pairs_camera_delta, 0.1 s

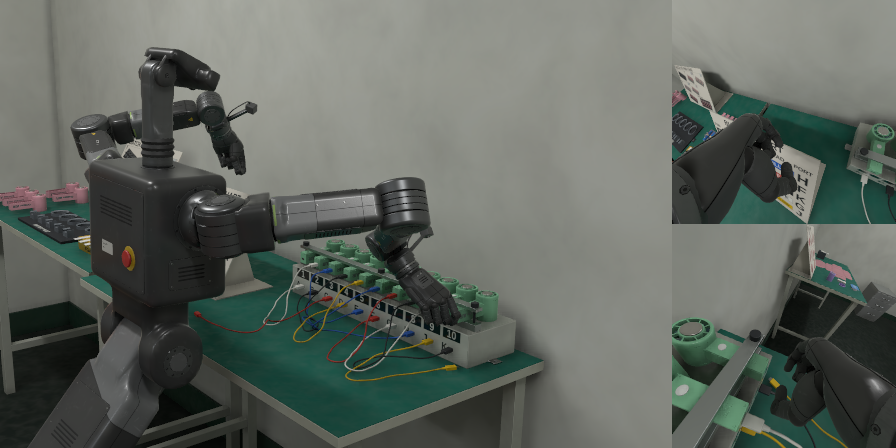R 235 220 1901, 26 87 43, 61 20 -77, 12, tips 18 28 106, 18 66 108, 7 44 74, -10 41 65, -21 39 59. L -255 -131 2359, 26 96 13, -4 14 -99, 13, tips 17 -27 107, 17 -67 108, 7 -43 74, -10 -40 66, -22 -40 59. Base. Camera 776, 1 -97 -25

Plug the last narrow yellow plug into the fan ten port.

R: position x=-1 y=+0 z=-1 rotation rx=+0.0 ry=-0.5 rz=-0.1 grip=-1 thumb thumb_x=+0 thumb_y=+1 thumb_z=+0 index index_x=+0 index_y=-1 index_z=+0 middle middle_x=+0 middle_y=-1 middle_z=+0 ring ring_x=+0 ring_y=-1 ring_z=+1 little little_x=+1 little_y=+0 little_z=+0 | L: position x=+0 y=+0 z=+0 grip=+1 thumb thumb_x=+0 thumb_y=+0 thumb_z=+0 index index_x=+0 index_y=+0 index_z=+0 middle middle_x=+0 middle_y=+0 middle_z=+0 ring ring_x=+0 ring_y=+0 ring_z=+0 little little_x=+0 little_y=+0 little_z=+0
